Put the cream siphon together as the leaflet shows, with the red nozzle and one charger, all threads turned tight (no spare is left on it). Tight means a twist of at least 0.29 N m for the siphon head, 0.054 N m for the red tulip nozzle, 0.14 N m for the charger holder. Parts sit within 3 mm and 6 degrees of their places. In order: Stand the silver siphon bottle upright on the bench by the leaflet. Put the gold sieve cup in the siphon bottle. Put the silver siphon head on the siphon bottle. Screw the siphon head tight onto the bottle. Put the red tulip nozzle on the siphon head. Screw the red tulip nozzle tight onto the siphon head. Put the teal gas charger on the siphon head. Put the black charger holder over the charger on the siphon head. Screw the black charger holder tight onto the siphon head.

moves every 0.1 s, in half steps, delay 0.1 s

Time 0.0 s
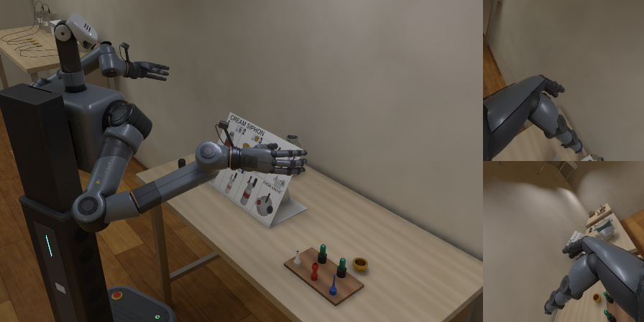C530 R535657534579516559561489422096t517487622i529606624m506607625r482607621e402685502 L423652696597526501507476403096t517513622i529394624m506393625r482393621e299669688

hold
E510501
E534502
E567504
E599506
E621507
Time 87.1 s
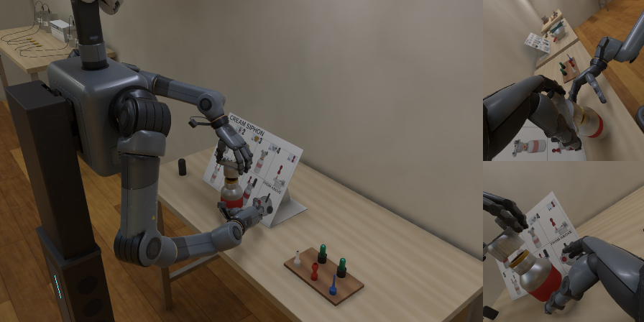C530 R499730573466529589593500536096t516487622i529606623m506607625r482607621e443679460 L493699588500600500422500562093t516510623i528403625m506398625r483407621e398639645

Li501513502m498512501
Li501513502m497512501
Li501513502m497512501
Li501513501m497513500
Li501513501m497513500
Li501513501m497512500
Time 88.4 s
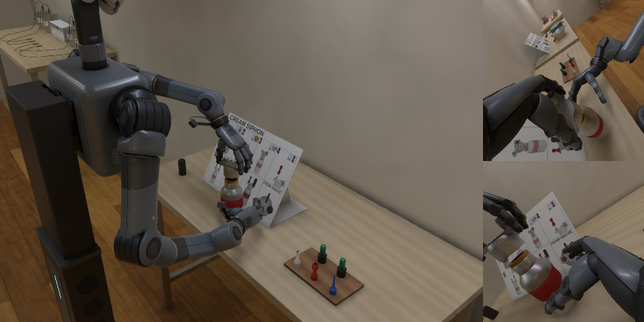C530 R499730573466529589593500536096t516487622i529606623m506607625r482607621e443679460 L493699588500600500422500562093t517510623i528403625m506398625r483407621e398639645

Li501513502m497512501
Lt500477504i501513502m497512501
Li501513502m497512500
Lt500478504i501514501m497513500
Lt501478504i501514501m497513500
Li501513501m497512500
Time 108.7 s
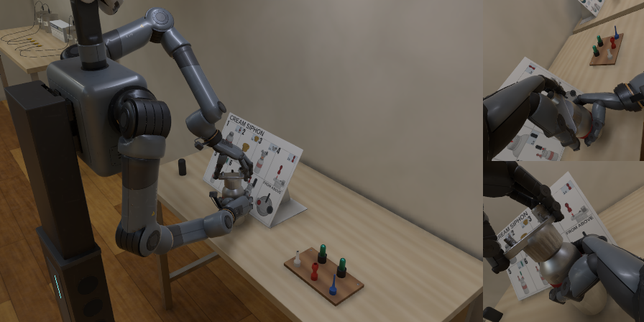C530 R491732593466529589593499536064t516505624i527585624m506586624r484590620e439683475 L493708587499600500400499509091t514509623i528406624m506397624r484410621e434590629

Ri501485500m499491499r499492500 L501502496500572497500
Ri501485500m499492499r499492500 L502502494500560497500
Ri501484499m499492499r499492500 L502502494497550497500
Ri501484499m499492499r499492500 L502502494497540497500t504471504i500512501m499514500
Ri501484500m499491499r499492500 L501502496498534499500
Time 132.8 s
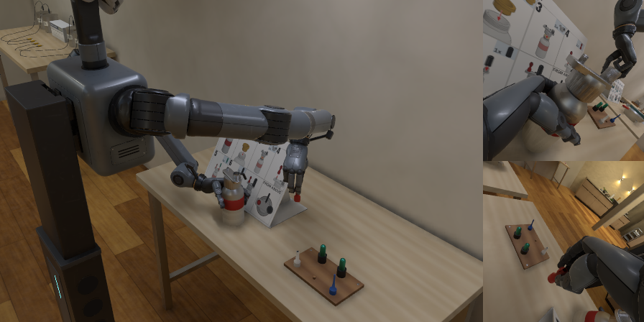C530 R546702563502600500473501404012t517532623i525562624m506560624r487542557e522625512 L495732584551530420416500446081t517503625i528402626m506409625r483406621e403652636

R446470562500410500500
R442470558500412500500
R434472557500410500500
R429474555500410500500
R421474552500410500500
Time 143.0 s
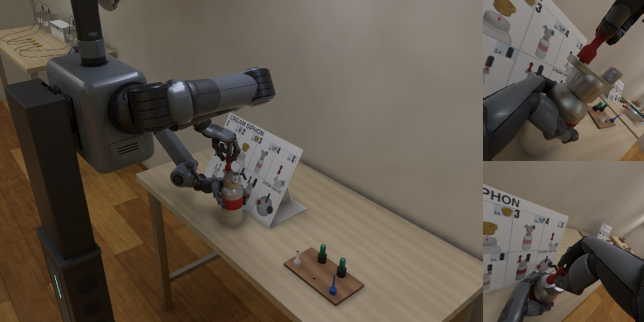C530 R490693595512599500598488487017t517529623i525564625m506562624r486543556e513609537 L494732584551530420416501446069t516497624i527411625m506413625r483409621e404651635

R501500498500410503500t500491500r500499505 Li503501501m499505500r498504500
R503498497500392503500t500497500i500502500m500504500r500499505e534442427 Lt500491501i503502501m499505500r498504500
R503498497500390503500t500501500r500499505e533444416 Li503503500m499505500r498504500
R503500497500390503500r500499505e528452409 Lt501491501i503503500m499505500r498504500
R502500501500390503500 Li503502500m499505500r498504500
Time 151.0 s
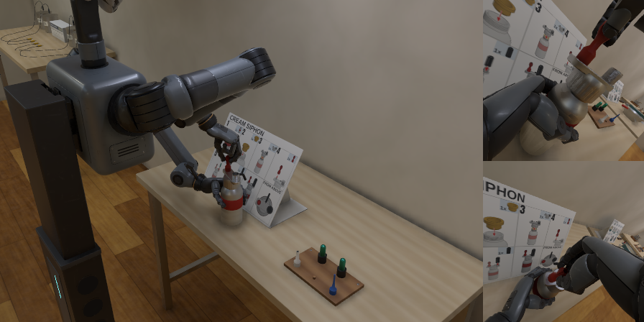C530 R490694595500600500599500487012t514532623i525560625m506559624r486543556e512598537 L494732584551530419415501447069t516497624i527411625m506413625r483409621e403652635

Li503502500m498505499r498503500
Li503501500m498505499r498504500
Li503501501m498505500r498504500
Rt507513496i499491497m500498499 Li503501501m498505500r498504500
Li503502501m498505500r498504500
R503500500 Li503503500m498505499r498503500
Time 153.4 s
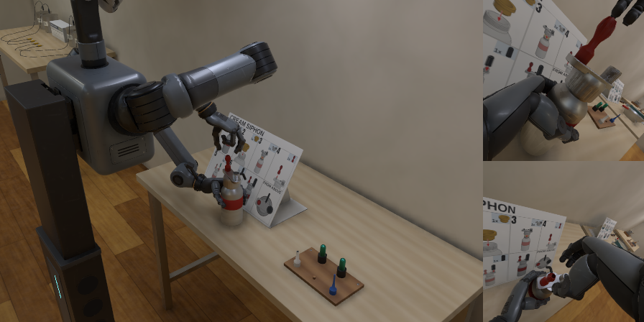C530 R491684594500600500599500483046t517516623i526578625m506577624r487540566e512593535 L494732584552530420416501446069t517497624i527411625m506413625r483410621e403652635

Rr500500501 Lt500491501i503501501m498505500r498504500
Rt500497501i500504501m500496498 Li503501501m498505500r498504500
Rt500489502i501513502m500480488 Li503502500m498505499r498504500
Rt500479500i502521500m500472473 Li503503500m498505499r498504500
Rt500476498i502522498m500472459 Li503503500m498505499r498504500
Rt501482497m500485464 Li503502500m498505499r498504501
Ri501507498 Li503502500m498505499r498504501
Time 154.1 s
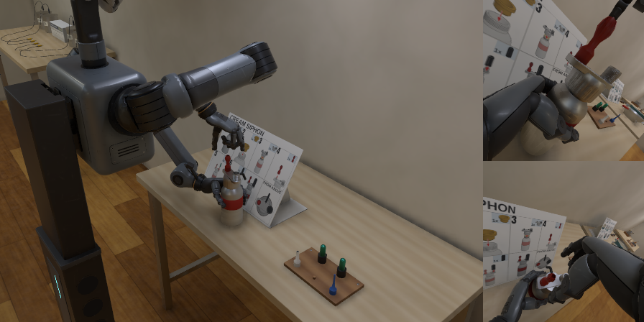C530 R491684594500600500599500483061t516496624i528598625m506549597r487540567e512593535 L494732584552530420416501446070t517498624i527410625m506413625r483410621e403652635

Rm500499492 Li503501500m498505499r498503500
Rm500500497 Li503501501m498505500r498503500
R503496500t499502501i499493501e498488499 Lt500487501i503503501m498506500r498503500
R518480500503498500500t500508502i499488502 Lt500476499i502510500m498509499r498505500
R540464499503494500500t500511502i499485501 Lt500471498i502514500m498511498r498506500
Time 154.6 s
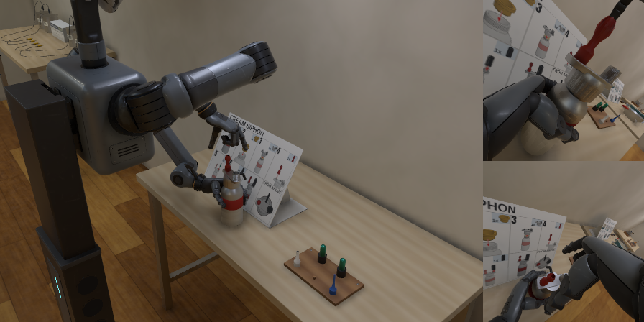C530 R491684594500600500599500483070t517487622i529603624m506544575r487540567e512592535 L494732584552530420416501446070t517497624i528410625m506413625r483409621e403652635

R571466496506492499500t500513501i499487500 Lt501471497i502514500m498513498r498506500
R602476493508490499500i499490499 Lt502472497i502512500m498514498r498507500
R622490487510488500500i499490500 Li502512500m498513498r498507500
R630502480510488500500t500505498i500494500e529494412 Li502512500m498513498r498507500
R633510475513488500500t500510499i500496500e524500411 Li502511500m498513498r498507500
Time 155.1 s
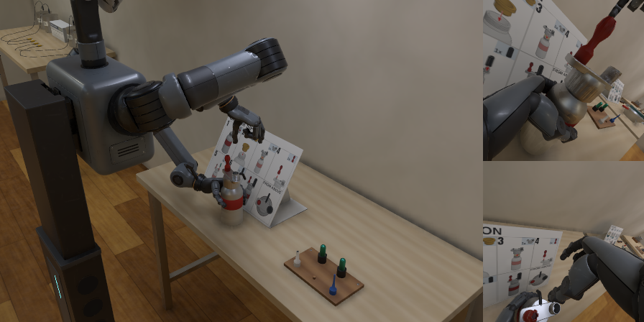C530 R512677593500600506600500491045t517503624i527583625m506544575r487540567e519587519 L494732584552530420416501446065t516494623i527413625m506413625r483409621e403652635

R629516469514488501500t500502500i500497500e520508410 Li502511500m498513498r498507500
R628522461517488501500t500511500i499487498m500500498r500500498e515516409 Li502511500m498513498r498507500
R626526454519488502500t500503500i500499500m500499500r500499500e510522412 Li502510500m498513498r498507500
R623530446519490502500i500503500r500500501e505524416 Lt503472498i502510500m498513498r498507500
R616536438520492504500t500501500m500500501r500500501e501530420 Li502510500m498513498r497507500
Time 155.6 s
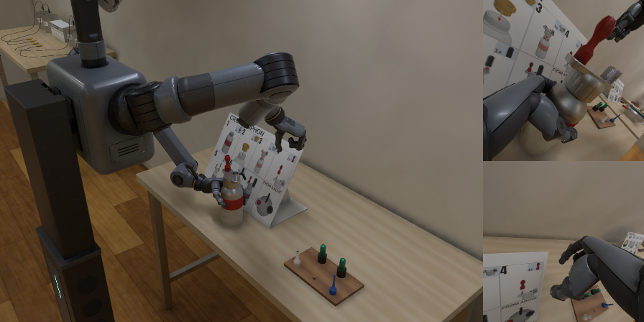C530 R546681585497598518600503502029t517513623i526572624m506544574r487540566e524589496 L494732584552530420416501446065t516494623i527414625m506413625r483409621e403652635

R610540430522492505500t500501500e497532425 Li502510501m498513498r497507500
R605542423523492506500e494530432 Li502510501m498513498r497507500
R597546414525494508500e491534438 Li502511500m498513498r497507500
R589550405525494508500 Li502511500m498513498r497507500
R576552399526494509500 Li502511500m498513498r497507500
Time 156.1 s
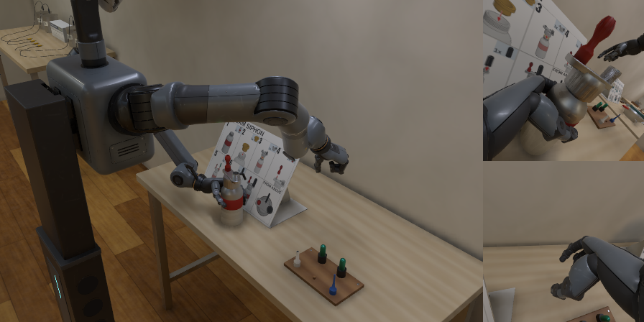C530 R574692566490593536599507511032t517513623i526579625m506544575r487540567e523597477 L494732584552530420416501446065t516495623i527413625m506414625r484410621e403652635

R565554390526496509500 Li502510500m498513498r497507500
R547554386525496510500 Li502510500m498513498r497507500
R535556386525496510500 Li503510500m498513498r497507500
R523558384525498510500 Li503510501m498513498r497507500
R511562380525498510500 Li503510501m498513498r497507500
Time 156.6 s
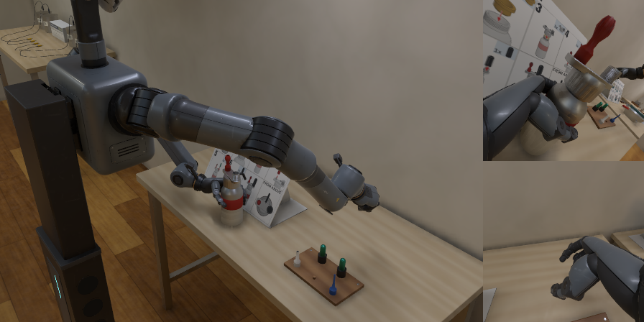C530 R589706538479581555597512519032t517513623i526579625m506544575r487540567e517614461 L494732584552530420416501446065t517495623i527414625m506414625r484410621e403652635

R496566382525498510500 Li503510500m498513498r497507500
R480572385525498510500 Li503511500m498512498r497507500
R472574402521498509500 Li503511500m498512498r497507500
R469572425516500508500 Li503510500m498513498r497507500
R469566456513500506500 Li503510500m498513498r497507500
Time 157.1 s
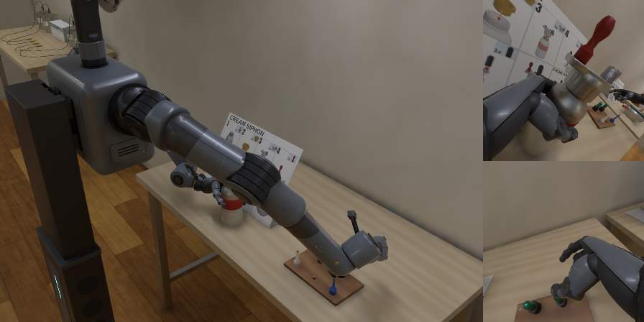C530 R587723508471565570595517525032t517513623i526579625m506544575r487540567e510633456 L494732584552530420416501446065t516495623i527413625m506414625r484410621e403652635

R477554484507500504500 Li503510501m498513498r497507500
R488534498503500503500 Li503510501m498513498r497507500
R496514502 Li503510501m498513498r497507500
R499502502500500500500 Li503511500m498512498r497507500
R500500500 Li503511500m498512498r497507500
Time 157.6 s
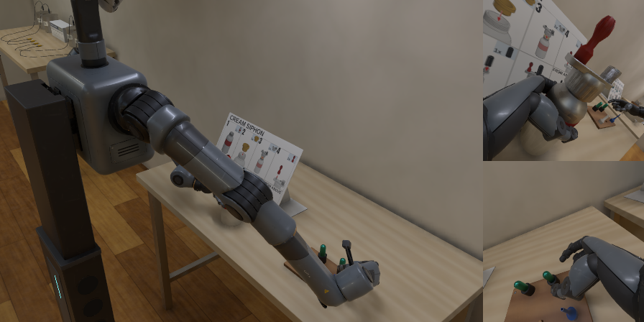C530 R582734503468559574595518526032t517513623i526579625m506544575r487540567e507645461 L494732584552530420416501446065t517495623i527413625m506414625r484410621e403652635

Li503511500m498513498r496507500
Li503511500m498513498r496507500
Li503510500m498513498r496507500
Li503510500m498513498r496507500
Li503510501m498513498r496507500
Li504510501m498513498r496507500
R499498502 Li504510501m498513498r496507500
Li504511500m498513498r496507500
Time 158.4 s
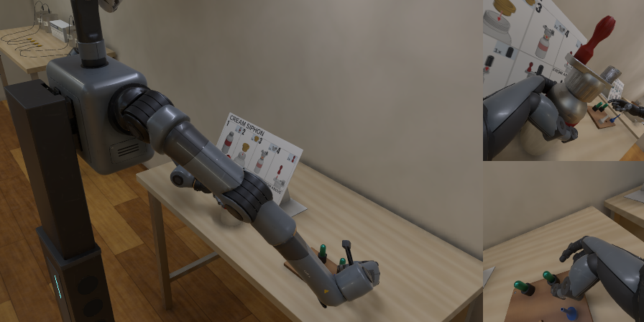C530 R582734503468559574595518526032t517513623i526579625m506544575r487540567e507646461 L494732584552530420416501446065t517495623i527413625m506414625r484410621e403652635

Li504511500m498512498r496507500
Li504511500m498513498r496507500
R499506507t500505500i500496500 Li504510500m498513498r496507500
R496520527i499491500 Li504510500m498513498r496507500
R491530542t500505500i500494500 Li504510501m498513498r496507500
R487530544t500504500i500496500 Lt503472498i504510501m498513498r496507500
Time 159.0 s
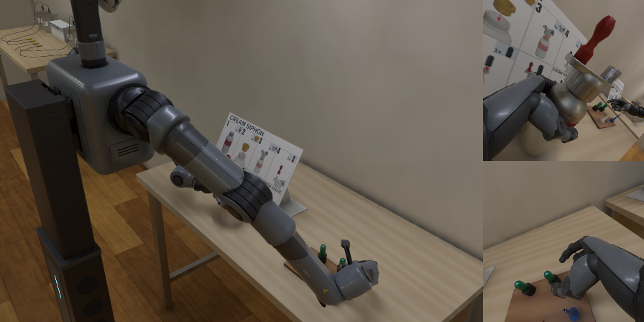C530 R581736505468559574595518526027t517517623i526575625m506544575r487540567e507647462 L494732584552530420416501446065t517495623i527413625m506414625r484410621e403652635

R489524532t500504500i500497500 Li504510501m498513498r496507500
R493512518 Li504511500m498513498r496507500
Rt500504500 Li504511500m498512498r496507500
R501500498t500505499i500495499m500500499r500500499 Li504511500m498512498r496507500
Rt499500500i500500501m500499500r500501500 Li504510500m498513498r496507500
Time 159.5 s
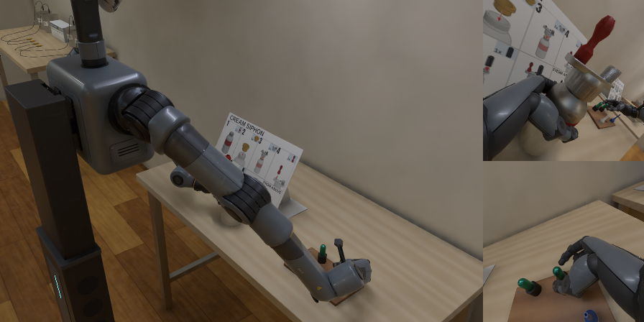C530 R579741513468559574595518526019t517522623i526570625m506544575r487540567e506650465 L494732584552530420416501446065t517495624i527413625m506414625r484410621e403652635

Rt500503500i500498500m500499500r500500499 Li504510501m498513498r496507500
Rt500499501i500501501m500500501r500500501 Li504510501m498513498r496507500
Rt500504500i500495500 Li504511501m498512498r496507500
Rt500504500m500501500 Li504512500m498512498r496507500
Rt500505500i500494500 Lt502471498i504512500m498512498r496507500
Rt500504500i500495500 Li504511500m498512498r495507500
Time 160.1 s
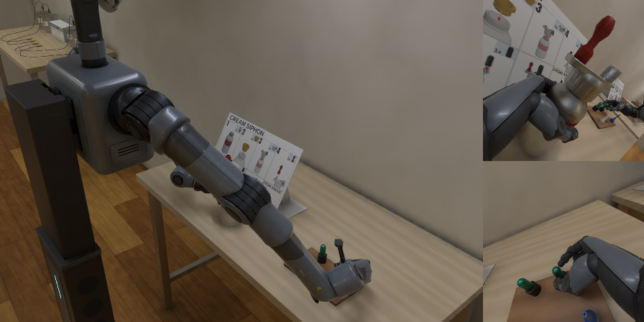C530 R579741512468559574595518526012t517526624i525565625m506544575r487540567e506650465 L494732584552530420416501446065t517495624i527413625m506414625r484410621e403652635

Rt500504500i500495500 Li504510500m498512498r495507500
Rt500504500i500494500 Li504511500m498513498r495507500
Rt500499500i500494500 Li504511501m498513498r495507500
Rt500503499i500496498r500500499 Li504510501m498513498r495507500
Rt501509497i500492496m500500497r500500497 Li504510501m498512498r495507500
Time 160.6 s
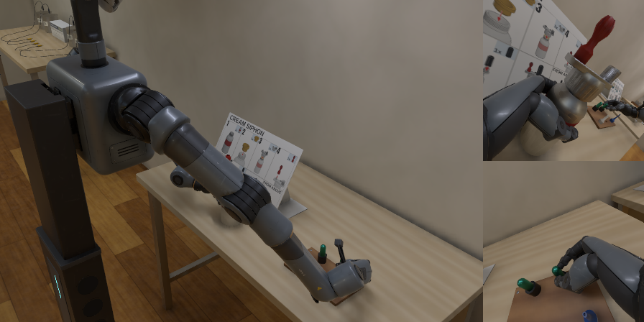C530 R579741512468559574595518526005t517530624i525559626m506544575r487540567e506650465 L494732584552530420416501446065t517495624i527413625m506414625r484410621e403652635

Rt502516496i499489495 Li504511500m498512498r495506500
Rt502514496m500500497r500500497 Lt501471498i504512500m498512498r495506500
Rm500500497r500500497 Li504512500m498512498r495506500
R502492501m500500497r500500497 Li504511500m498512498r495507500
R502476501i499488495m500500497r500500497 Lt502471498i504510500m498512498r495507500
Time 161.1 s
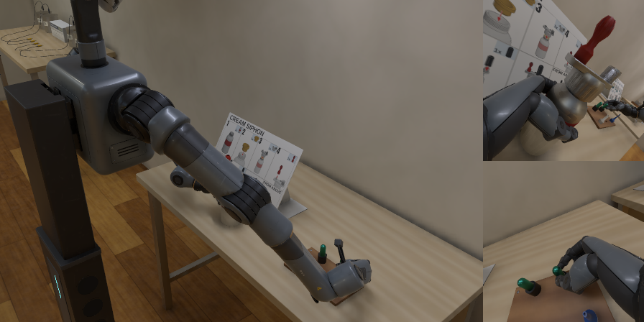C530 R579741512468559574595518526003t516532623i524558625m506544571r487540563e506650465 L494732584552530420416501446065t517495624i527413625m506414625r484410621e403652635

R498454506500496500500m500500497r500500497 Li504510501m498512498r495507500
R486432514500486500500 Li504510501m498513498r495507500
R467418530500474500500m500500497r500501497 Li504510501m498513498r495507500
R444416552500458500500 Li504511500m498512498r495506500
R423420571500446500500t504511497m500500497 Li504511500m498512498r495506500
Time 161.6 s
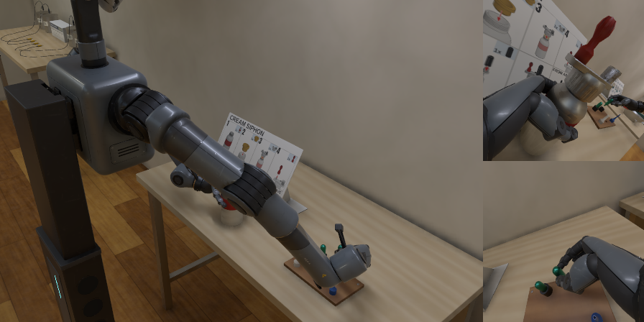C530 R576727515462559571592518535003t515532623i524558625m506544567r487541559e509636456 L494732584552530420416501446065t517495624i527413625m506414625r484410621e403652635

R411424582502438501500r500501499 Li504511500m498512498r495507500
R409430585502434501500 Li504510500m498512498r495507500
R407434587502434501500e529460534 Lt503471498i504510500m498512498r495507500
R405440590500434500500 Li504510501m498512498r495507500
R404444592499436502500 Li504510501m498513498r495507500
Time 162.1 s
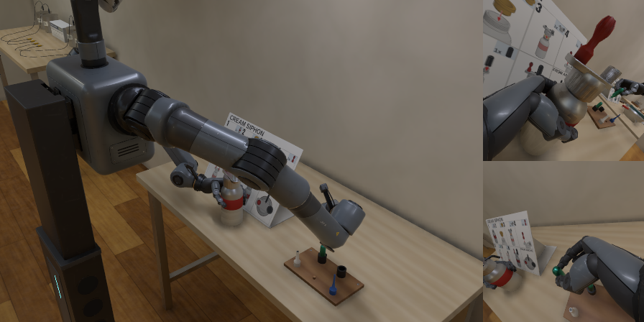C530 R552708535431559541561518577003t516532623i524558625m506544564r487542557e515621458 L494732584552530420416501446065t517495624i527413625m506414625r484410621e403652635

R401446595499438502500 Li504510501m498512498r495507500
R402450593500444500500 Li504511500m498512498r495506500
R398452595502448501500 Li504512500m498512498r495506500
R397456597502454501500 Li504511500m498512498r495506500
R402460593500460500500 Li504511500m498512498r495507500
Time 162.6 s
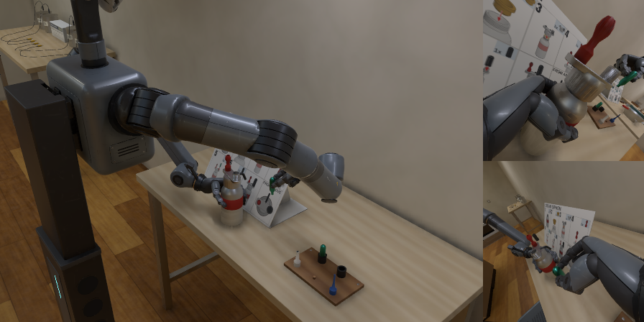C530 R526694558420560500513518597003t516532623i524558625m506544564r487542557e521617472 L494732584552530420416501446065t517495624i527413625m506414625r484410621e403652635

R409468585500468500500 Li504510501m498512498r495507500
R423476574500474500500 Li504510501m498512498r495507500
R441484555500482500500 Li504511501m498512498r495507500
R461490538500490500500 Lt502471498i504512500m498512498r495506500
R480496518500496500500 Li504512500m498512498r495506500
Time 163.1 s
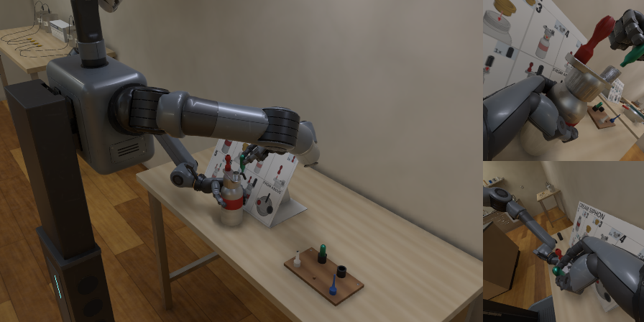C530 R504686578423560477486519597003t516532623i524558625m506544564r487542557e525617489 L494732584552530420416501446065t517495624i527412625m506414625r484410621e403652635

Li504511500m498512498r495506500
R501500498502500501500 Li504511500m498512498r495507500
Li504511500m498512497r495507500
Rt505512497m500501499r500501499 Li504510501m498512498r495507500
R499500502 Li504510501m498512498r495507500
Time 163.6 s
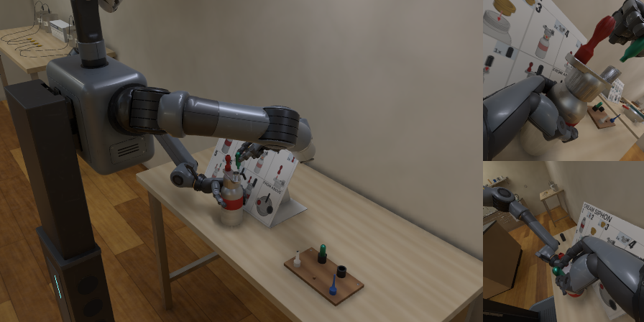C530 R501686580423559476484518597003t516532623i524558625m506544564r487542557e525618492 L494732584552530420416501446065t517495624i527413625m506414625r484410621e403652635

R495504503496500499500 Li504510500m498512498r495507500
R493506505493500499500 Li504512500m498512498r495506500
R493508505493500499500 Li504511500m498512498r495506500
R495510503 Li504510501m498512498r495507500
R496510502496500499500 Li504510501m498512498r495507500
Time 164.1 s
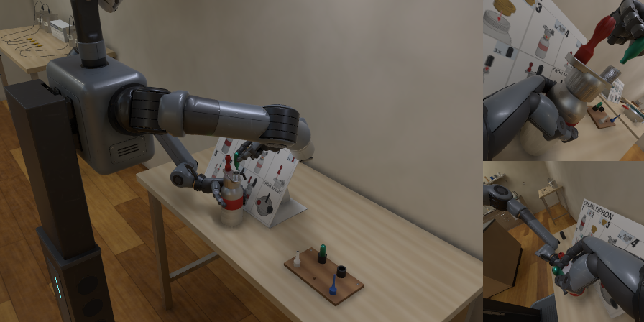C530 R500687581424559474484522596004t517531623i524558625m506545563r486543556e525618493 L494732584552530420416501446065t517495624i527413625m506414625r484410621e403652635

R496510502 Li504511500m498512498r495507500
R496510502 Li504511500m498512498r495506500
R497512500 Lt501471498i504511500m498512498r495506500
R500512500 Li504510501m498512498r495507500
R501512498 Li504510501m498512498r495507500
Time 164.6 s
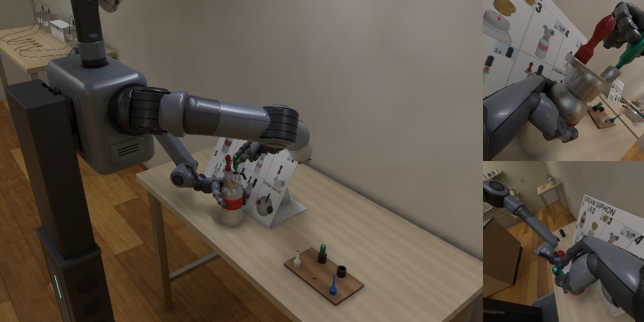C530 R499690581424559472484524596004t517531623i524558625m506545563r486543556e525619495 L494732584552530420416501446065t517495624i527413625m506414625r484410621e403652635

R501512498 Li504511500m498512498r495507500
R500510500 Li504511500m498512498r495507500
R500510500 Lt502471498i504511500m498512498r495507500
R500512500 Li504510501m498512498r495507500
R500512500 Li504510501m498512498r495507500
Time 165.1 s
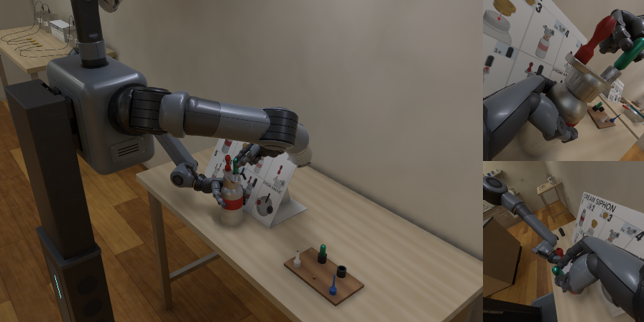C530 R499693581424559472484524596004t517531623i524558625m506545563r486543556e525620496 L494732584552530420416501446065t517495624i527413625m506414625r484410620e403652635

R500510500 Li504510500m498512498r495507500
R500510500 Li504511500m498512498r495507500
R500510500 Li504511500m498512498r495507500
Li504510501m498512498r495507500
Rt502512496 Li504510501m498512498r495507500
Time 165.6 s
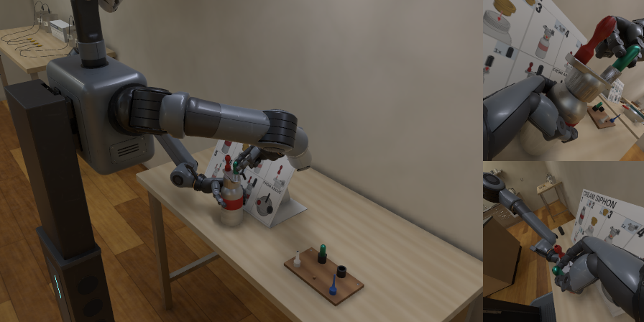C530 R499696581424559472484524596004t517531623i524558625m506545563r486543556e524622496 L494732584552530420416501446065t517495624i527413625m506414625r484410620e403652635

Li504510500m498512498r495507500
Li504511500m498512498r495507500
Rt502507498i500493497 Li504511500m498512498r495507500
R500500500498500499500t501501500i500499500 Li504510501m498512498r495507500
Rt501499500i500501500 Li504510501m498512498r495507500
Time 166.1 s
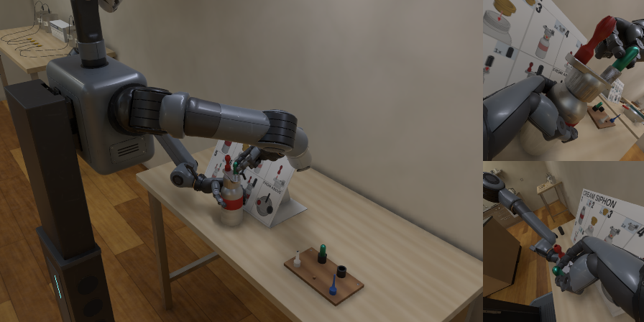C530 R499696581424559472484524596004t517531623i524558624m506545563r486543556e524622496 L494732584552530420416501446065t517495624i527413625m506414625r484410620e403652635

Rt500498500i500501500 Li504510500m497512498r495507500
R503494500t500498500i500502500 Li504511500m497512498r495507500
R509478502t500498500i500502500 Li504511500m497512498r495507500
R516458506t500493500i501509500m500499503r500499503 Li504510501m497512498r495507500
R522444508t500488500i501514500m500498507r500498506 Li504510501m497512498r495507500
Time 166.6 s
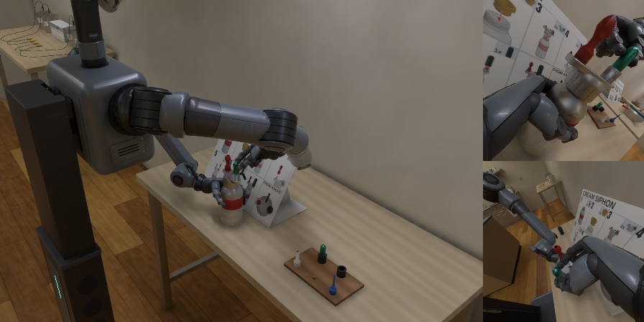C530 R500694582424559472484525596008t517529623i525561625m506545563r486543556e525621496 L494732584552530420416501446065t517495624i527413625m506414625r484410620e403652635

R524436509t500486500i501516500m500499508r500498507 Li504510500m497512498r495507500
R524440509m500499507r500498507 Li504511500m497512498r495507500
R518454507m500500505 Lt503471498i504511500m497512498r495507500
R509476505r500500503 Li504510501m497513498r495507500
Rm500501502 Li504510501m497513498r495507500
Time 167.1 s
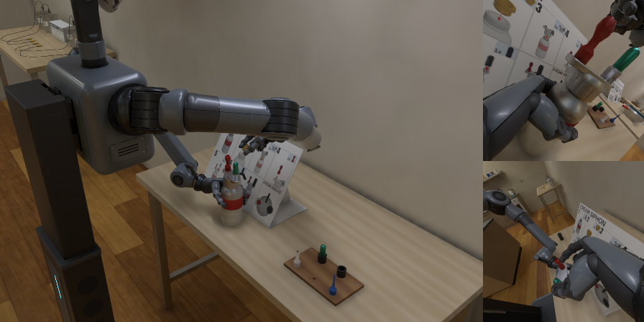C530 R506680584424559472484525596030t517514623i526578625m506543573r487540565e525614496 L494732584552530420416501446065t517495624i527413625m506414625r484410620e403652635

R500500500r500500501 Li504511500m497512498r495507500
Li504511500m497512498r495506500
Lt501482500i503507500m499507499r497504500
L500500500500500500500t500497500i501500500m500501500r499501500
Lt500501500i500499500m500499500r500499500
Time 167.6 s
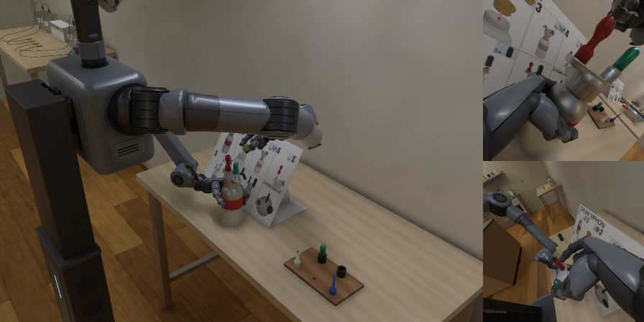C530 R506679584424559472484525596032t517513623i526579625m506544575r487540567e526614496 L494732584552530420416501446066t517495624i527413625m506413625r484410620e403652635

Lt500501500i500498500m500499500r500498500
Lt501501500i500497500m500498500r500498500
Lt501501500m500497500r500497500
L495496509t501506501i501492501m500491500r499494500
L479488535t500513499i501488500m500486500r499489500
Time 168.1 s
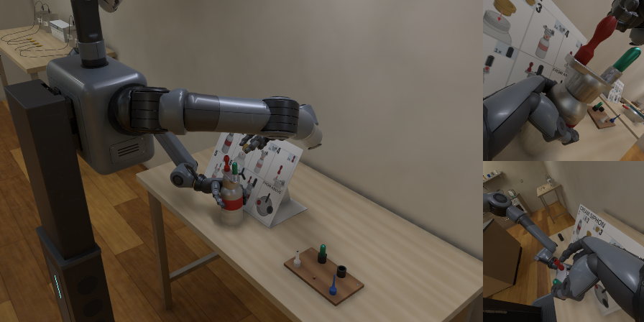C530 R506679584424559472484525596032t517513623i526579625m506544575r487540567e526614496 L494732584552530420416501446073t517499623i528409625m506410625r483406620e403652635

L462474559t500516497i501487499m500484500r499488500
L455452567t500510498i501492498
L458438561t500503499
L466438547
L480452527
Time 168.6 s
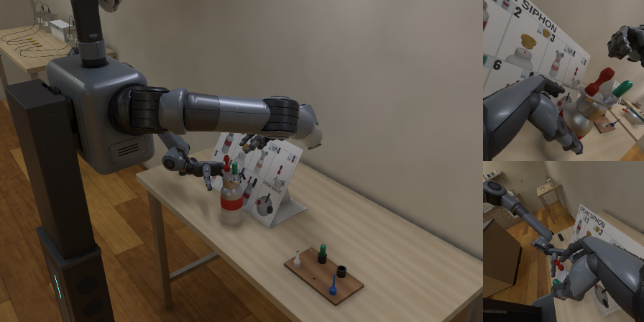C530 R506679584424559472484525596032t517513623i526579625m506544575r487540567e526614496 L485721599552530420416501446096t517514621i529396624m506393625r482394621e395640644

L493474512
hold
hold
hold
hold
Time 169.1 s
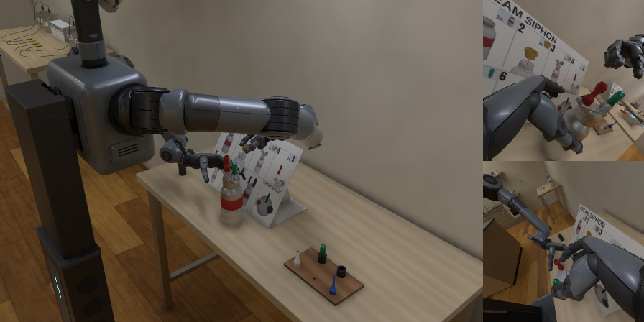C530 R506679584424559472484525596032t517513623i526579625m506544575r487540567e526614496 L483716602552530420416501446096t517513622i529396624m506393625r482394621e392634647

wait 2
Lr500502501
Lr502520500
Lr505555484
Lr505560459
Lr503542452
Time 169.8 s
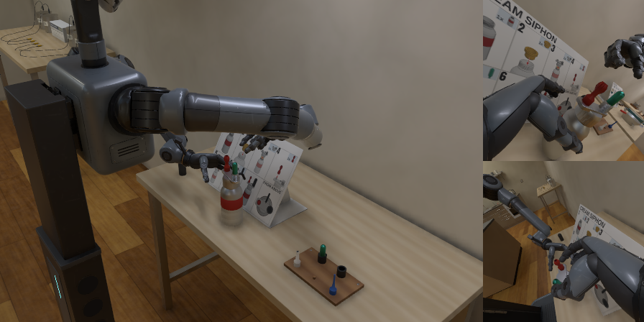C530 R506679584424559472484525596032t517513623i526579625m506544575r487540567e526614496 L483716602552530420416501446096t517513622i529396624m506393625r485433615e392634647

Lr501515464
Lr500503485
Lr500501493
Lr500500496
hold
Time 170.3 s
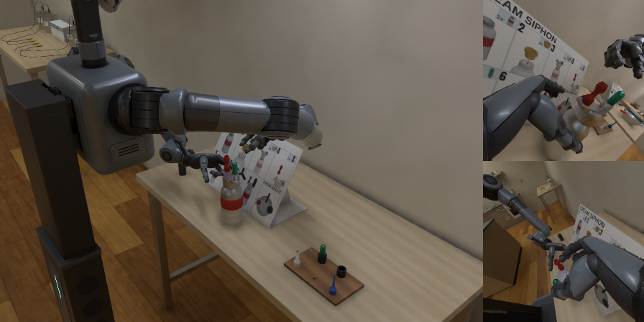C530 R506679584424559472484525596032t517513623i526579625m506544575r487540567e526614496 L483716602552530420416501446096t517513622i529396624m506393625r487460569e392634647

Ri500501500
Rt500497501i500505501m500500505r500500502
Rt500489501i501514501m500504522r500498515
Rt500480500i502519500m500527543r500510540
Rt500478498i502518499m500551544r497549552
Ri501514497m500558526r495566538
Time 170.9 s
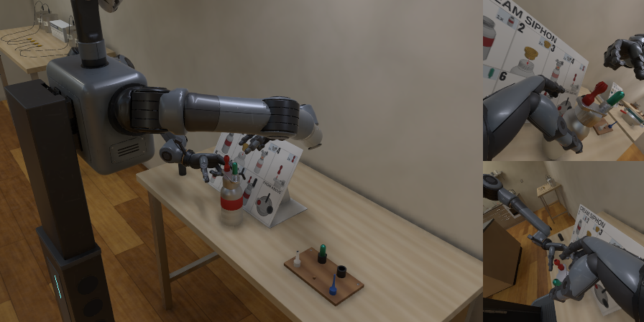C530 R506679584424559472484525596051t516503624i528592626m506548598r487538584e526614496 L483716602552530420416501446096t517513622i529396624m506393625r487460567e392634647

Ri501508498m500535507r495555514
Rm500519499
Rr499509498
hold
Rm500501500
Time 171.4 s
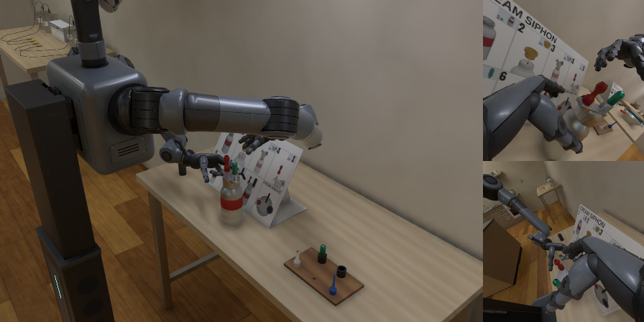C530 R506679584424559472484525596096t516488622i529606624m506606624r482605621e526614496 L483716602552530420416501446096t517513622i529396624m506393625r487460567e392634647

R500498500502500501500r500501500 L500498500t500495501i500501500m500501499
R503506490501506506500 L499486514506500502500t500486502i499506501m500507500
R506516477501514511500 L495470535511500506500t500482502i499511501m500512500
R506534464504524517500 L486464561518500512500t500485501i499509499m500513500
R509550458506532521500 L476470586527500517500t500494500m500512500
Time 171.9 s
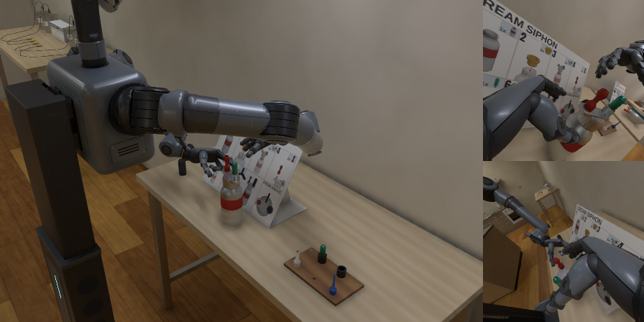C530 R507681581419555478489523597096t516487622i529606623m506607624r482607621e525615493 L482713607551536421416501446078t517498624i528406627m506402625r487460567e390630649

R509570451509542520500e485542428 L464482603536500522500t500495500i500505499m500511500e477410515
R509582451512552520500 L454492612541500529500m500505500
R504588454514558517500 L445500610546500533500i500505500m500504500
R499586460515560513500 L438506607550498534500t500494500i500501500m500501500r500500499
R494582469515558507500 L430514600553498533500t500501500i500499500
